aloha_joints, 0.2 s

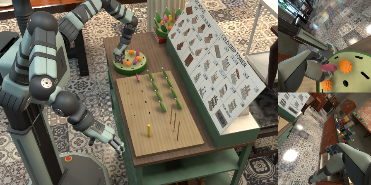R joints 155 -18 -61 118 -61 -15 -7, 443 -330 438, 0 0 -100, 100 0 0, 81, tips 13 -10 103, 18 89 104, 3 90 105, -11 90 102. L joints 128 75 -5 76 55 -43 133, 209 565 75, 12 12 -99, 63 76 16, 24, tips 13 -21 104, 20 -57 106, 5 -58 105, -8 -34 55. Torso joints 792. Base. Camera 695 -876 1214, -19 71 -68, 97 24 -2
[2.242, 1.301, -0.084, 1.325, 0.965, -0.743, 2.322, 0.30, 0.013, -0.021, 0.104, 0.020, -0.057, 0.106, 0.005, -0.058, 0.105, -0.008, -0.034, 0.055, 2.704, -0.321, -1.070, 2.068, -1.065, -0.253, -0.123, 1.00, 0.013, -0.010, 0.103, 0.018, 0.089, 0.104, 0.003, 0.090, 0.105, -0.011, 0.090, 0.102, 0.792, 0.000, 0.000, 0.000]

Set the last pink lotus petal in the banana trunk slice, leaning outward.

[2.417, 1.317, -0.177, 1.360, 1.058, -0.715, 2.285, 0.30, 0.013, -0.021, 0.104, 0.020, -0.057, 0.105, 0.005, -0.057, 0.105, -0.008, -0.033, 0.055, 2.704, -0.321, -1.071, 2.069, -1.065, -0.253, -0.124, 1.00, 0.013, -0.010, 0.103, 0.018, 0.089, 0.104, 0.003, 0.090, 0.105, -0.011, 0.090, 0.102, 0.792, 0.000, 0.000, 0.000]
